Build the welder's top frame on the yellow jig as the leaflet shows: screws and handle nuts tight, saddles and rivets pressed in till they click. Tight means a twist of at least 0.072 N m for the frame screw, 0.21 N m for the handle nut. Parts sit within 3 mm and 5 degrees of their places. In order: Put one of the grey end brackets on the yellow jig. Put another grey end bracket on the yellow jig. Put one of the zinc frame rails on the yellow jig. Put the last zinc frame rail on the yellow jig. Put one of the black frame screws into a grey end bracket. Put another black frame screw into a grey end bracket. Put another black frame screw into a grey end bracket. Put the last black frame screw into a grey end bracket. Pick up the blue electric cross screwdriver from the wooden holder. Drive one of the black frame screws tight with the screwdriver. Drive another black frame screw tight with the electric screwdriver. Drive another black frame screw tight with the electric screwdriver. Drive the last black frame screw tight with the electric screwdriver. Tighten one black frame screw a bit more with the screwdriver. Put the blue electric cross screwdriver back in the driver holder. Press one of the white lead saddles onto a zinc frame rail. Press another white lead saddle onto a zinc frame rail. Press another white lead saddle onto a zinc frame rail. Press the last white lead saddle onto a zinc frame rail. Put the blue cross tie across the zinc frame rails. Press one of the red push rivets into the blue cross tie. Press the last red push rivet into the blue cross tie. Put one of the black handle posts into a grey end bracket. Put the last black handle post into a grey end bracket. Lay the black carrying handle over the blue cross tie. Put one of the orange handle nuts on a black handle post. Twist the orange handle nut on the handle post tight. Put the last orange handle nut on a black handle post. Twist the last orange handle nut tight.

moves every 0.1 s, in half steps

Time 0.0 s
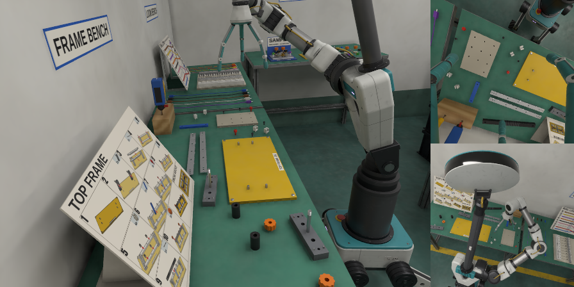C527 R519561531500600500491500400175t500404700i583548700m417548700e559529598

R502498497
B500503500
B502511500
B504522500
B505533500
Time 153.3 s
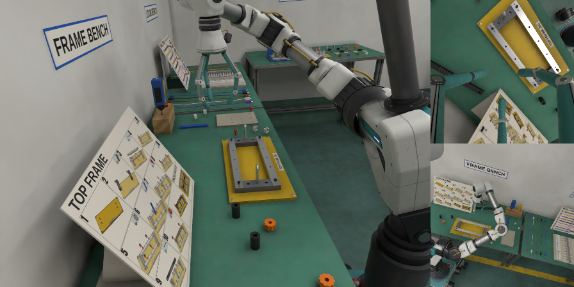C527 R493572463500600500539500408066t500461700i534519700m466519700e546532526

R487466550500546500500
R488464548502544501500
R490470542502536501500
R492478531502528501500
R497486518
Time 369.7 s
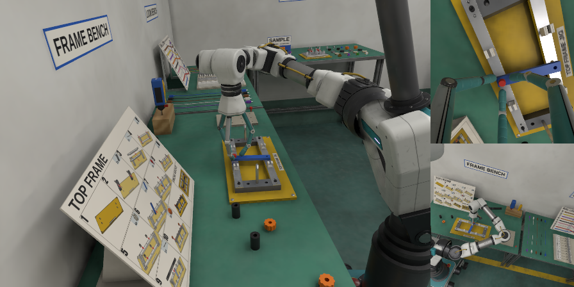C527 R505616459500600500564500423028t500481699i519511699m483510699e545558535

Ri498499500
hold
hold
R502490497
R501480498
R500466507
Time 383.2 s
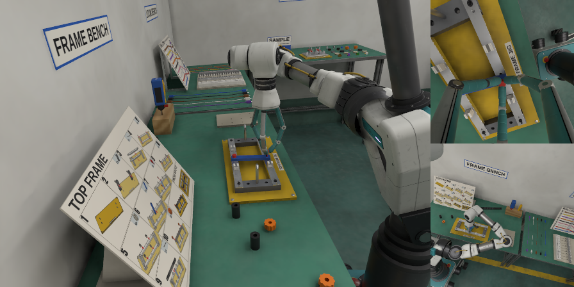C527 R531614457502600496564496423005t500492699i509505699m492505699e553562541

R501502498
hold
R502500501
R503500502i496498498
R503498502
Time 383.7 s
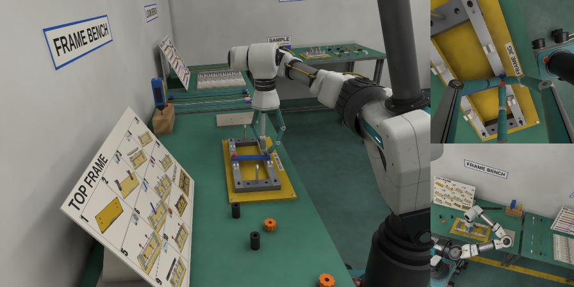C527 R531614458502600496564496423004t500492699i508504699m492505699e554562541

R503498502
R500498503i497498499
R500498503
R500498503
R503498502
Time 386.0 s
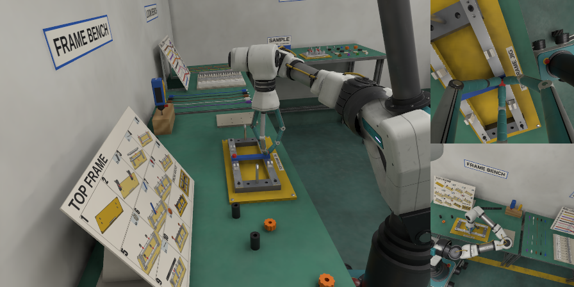C527 R531615460502600496564496423004t500492699i508504699m492504698e556563543

hold
R501500498
R501502498
hold
R504502498
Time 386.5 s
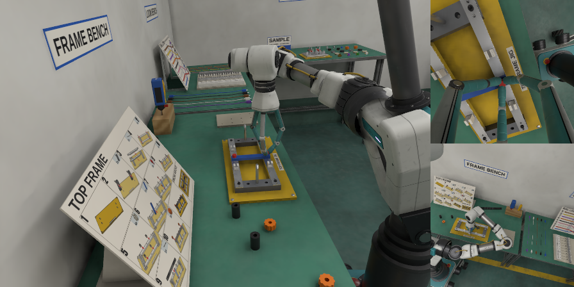C527 R531616460502600496564496423004t500492699i508503699m492504698e556564543

R504502498
R501504498
R501504498
R501506498
hold
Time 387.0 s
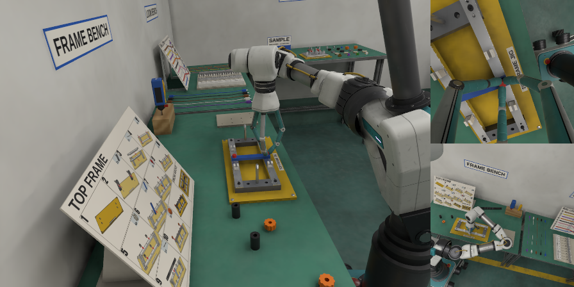C527 R531616460502600497564496423003t500493699i507504699m492504698e556564543

R502508497
R502510497
R502512497
hold
Ri496498499m504498499
hold
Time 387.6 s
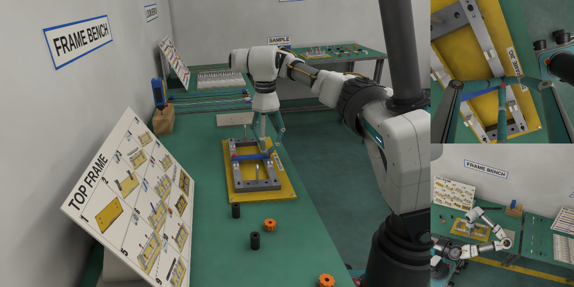C527 R531617460502600497564496423003t500493698i507504698m492504698e556564543

hold
R502508497
R502504497
R502500497
R502496497
R502492497
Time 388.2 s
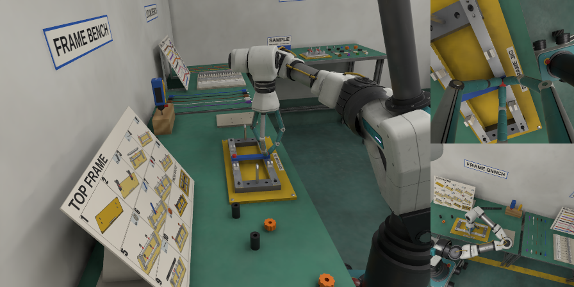C527 R531616460502600497564496423004t500493699i507504699m492505699e556564543

R502490497
hold
hold
hold
hold
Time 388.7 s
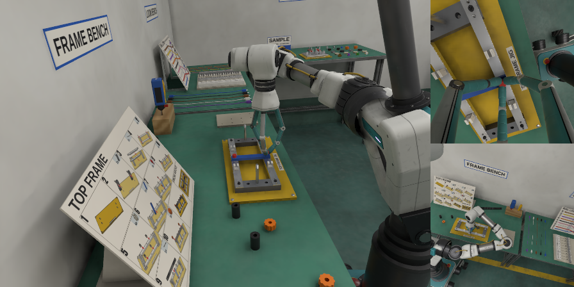C527 R531615460502600496564496423004t500493699i507504699m492505698e556563543

R501500498
R503502500
hold
hold
R502500497
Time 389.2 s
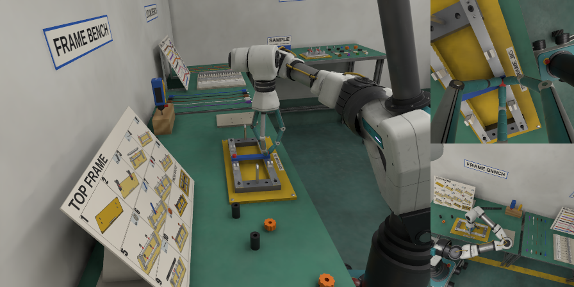C527 R531616460502600496564496423004t500493699i507504699m492505698e556564543

hold
hold
hold
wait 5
Rt500502499i498498499m502499499
Rt500499500i499500500m500500501
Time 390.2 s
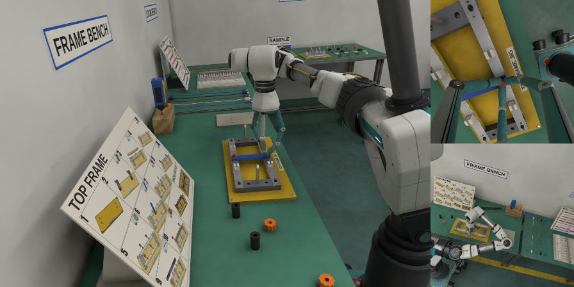C527 R531616460502600496564496423004t500493699i507504699m492505699e556564543

Ri501501500m499500500
Rt500498500i502501500m499501500
Rt500498500i502501500m498501499
Rt500497500i503501500m497502500
Rt500493500i505503500m495503500
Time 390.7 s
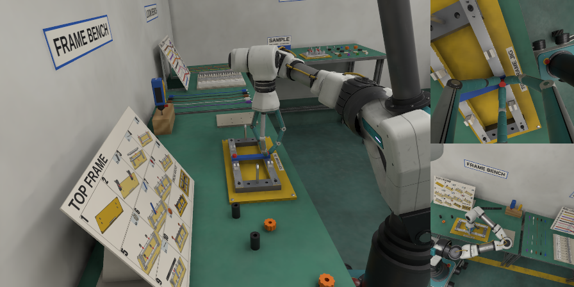C527 R531616460502600496564496423011t500489699i510506699m489507699e556564543

Ri505503500
hold
Rt500498501m499501501
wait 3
R501492498502500501500
R502486497503500502500
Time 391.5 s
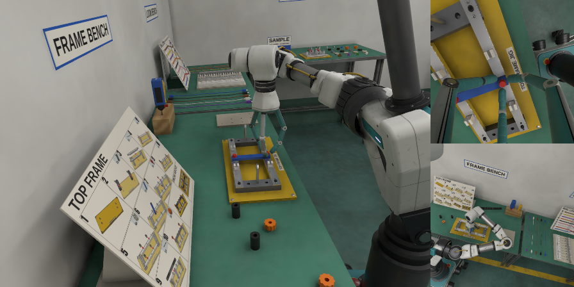C527 R531616460502600497564496423022t500482700i515509699m485509700e556564543

R502482497505500503500
R501482496505500503500
R501486496
hold
hold
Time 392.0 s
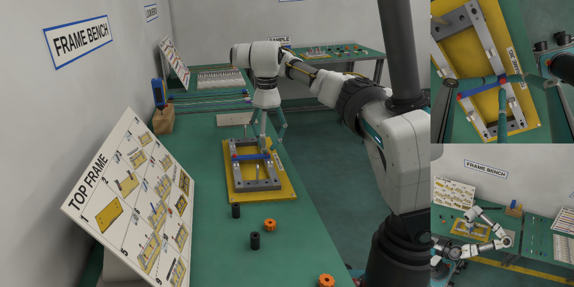C527 R531613460500600499564499423022t500482700i515509699m485509700e554562541

hold
Rt500504500i499499501m503498500
Rt500506500i497498501m505497500
Rt500506500
Rt500506500i495497500m505497500
Rt500506500i495497500m505497500
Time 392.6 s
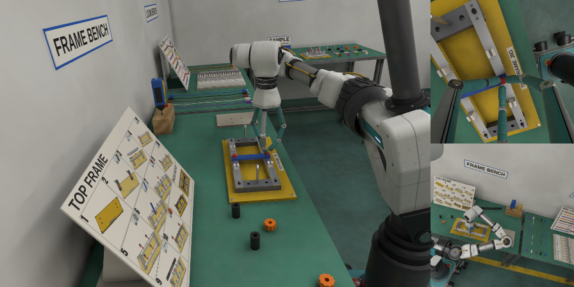C527 R531613460500600499564499423008t500491700i510506700m491505700e554562541

Rt500506500i495497500m505497500
Rt500506500i495497500m505497500
Ri495497500m504497500
Rt500505498i495497498m505497498
Rt500510496i489493495m511493495
Rt500513494i484491492m516490492
Rt500519492i477487489m523486489
hold
Rm522486489
hold
R501498498
R501500498
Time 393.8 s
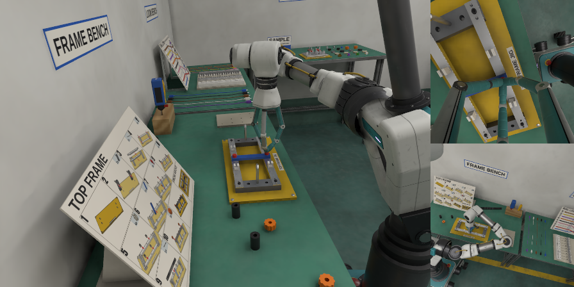C527 R531613460500600499564499423000t500497699i504503700m496504700e554562541

R501502498
R501504498
R501504498
R501504498
R501506498
R502506497
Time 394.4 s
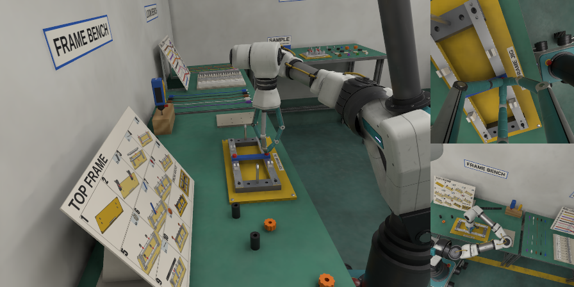C527 R531614460500600499564499423000t500497699i504503700m496504700e554562542

R501508498
R501510498
R501512498t500515494i483490492m517489492
R501514498t500509497i490494496m510493496
R501516498
hold
R501516498
hold
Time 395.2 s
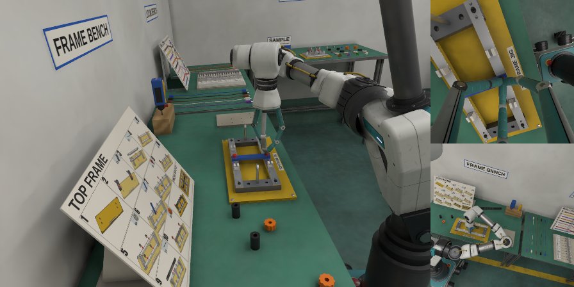C527 R531614459500600499564499423000t500496700i505503699m496503699e554562542

hold
R501512498
R501506498
R501500498
R501496498t500509497
Rt500510496i488493495m511492495
Rt500511496i487492495m513491495
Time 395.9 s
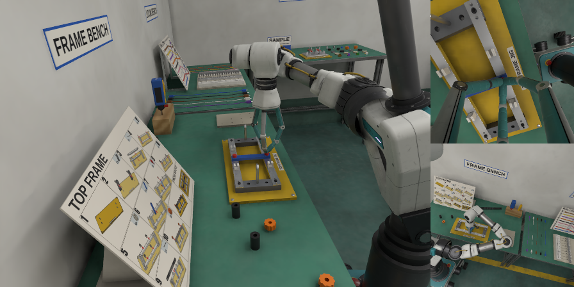C527 R531614460501600499564499423000t500496700i505503700m496504700e554562541

Rt500512495i485491493m515490493
Rt500513495i484490493m516489493
Rt500514494i483490492m517489492
Ri482489492
Rt500508496i489493494m511492494
Rt500495499i501500498m499499498
Rt500487500i509505500m490504500
Rt500488501i510506501m489506501
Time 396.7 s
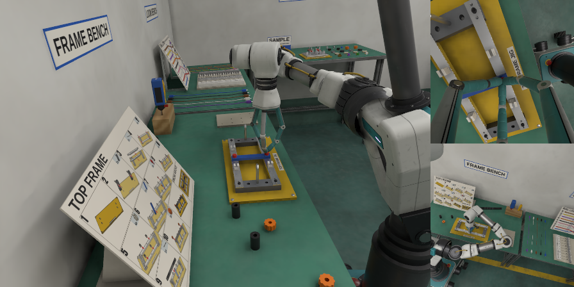C527 R531614460500600499564499423003t500491699i507504698m494504699e554562541

Ri508505501m491505501
hold
hold
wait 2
R504500498
R504504498
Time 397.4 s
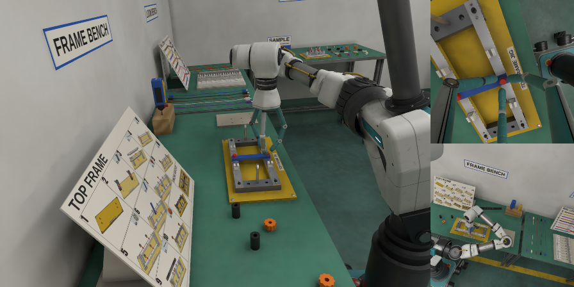C527 R531614460500600499564499423022t500483700i515509699m485509700e554562541

R504508498
R502508497
R502508497
R503506495e508500503
R502504497
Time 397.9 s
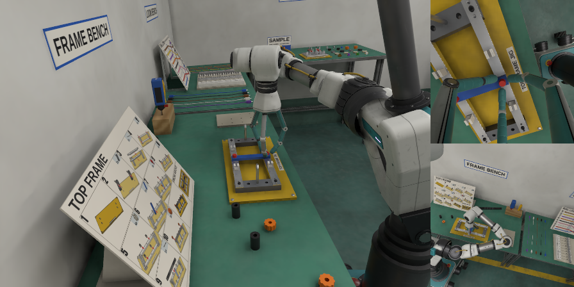C527 R531616459500600499564499423022t500483700i515509699m485509700e554563542

hold
hold
hold
Rt500506500i496498500m505497500
hold
Rt500506500i496498500
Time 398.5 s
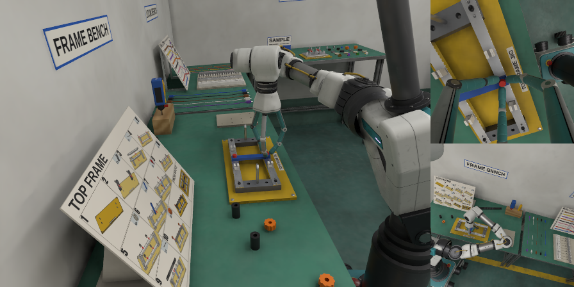C527 R531616459500600499564499423014t500487700i512507699m488507700e554562542

Rt500501499i496498500m501500499
Rt500501499i496498500
Ri496497500m501499499
R502498497t500506498i496497498m505496498
Ri495497497m506496498
hold
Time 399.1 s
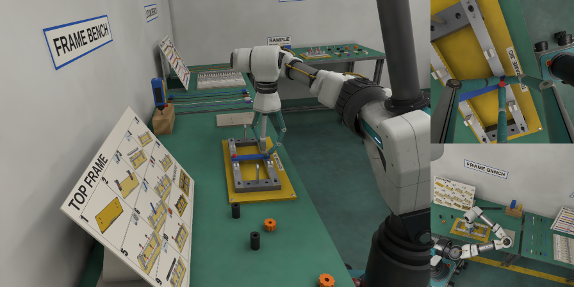C527 R531616459500600499564499423010t500489699i509505699m489506699e554562542

hold
R502496497
R502494497
R502492497
R502490497
hold
Rt500506498m506497498
Rt500505499m505498499
Rt500504499i498499500m504499499
hold
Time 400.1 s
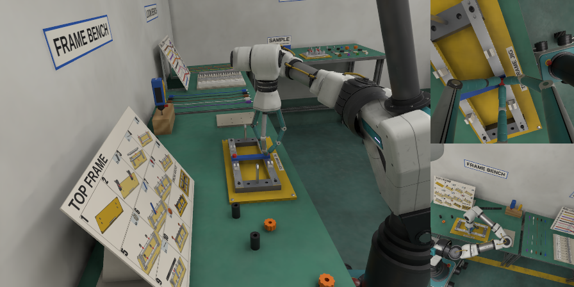C527 R531615459500600499564499423009t500489699i508505698m490506699e554562542

Rt500503499m503499499
Rt500501500i499500500m501499500
Rt500499500i500500499m499500500
Rt500499500i501501499m499501500
Rt500498500i502501500m498501500
Rt500498500i503501500m498502500
Rt500493500i506503501m495503500
Rt500490500i509505501m492505500
Rt500491500i508505501
hold
